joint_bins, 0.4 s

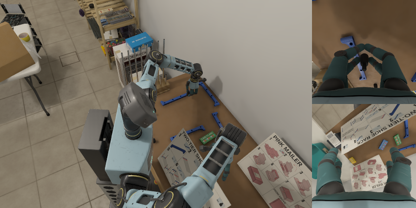R joints 152 21 -124 98 -35 83 145, 399 -68 421, 0 0 -100, 0 100 0, 112, tips 19 -66 131, 19 66 131, -19 66 131, -19 -66 131. L joints 17 92 -44 83 -85 67 -81, 351 579 70, -5 -1 -100, 31 -95 0, 0, tips 19 8 131, 19 -5 131, -19 -16 131, -19 18 131. Torso joints 719. Base. Camera 177 -418 1273, -4 59 -81, 100 7 -1

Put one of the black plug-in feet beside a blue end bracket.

128 128 128 128 128 128 128 255 128 128 128 128 128 128 128 128 128 128 128 128 129 125 130 136 121 128 134 0 128 128 128 128 128 128 128 128 128 128 128 128 128 128 128 128
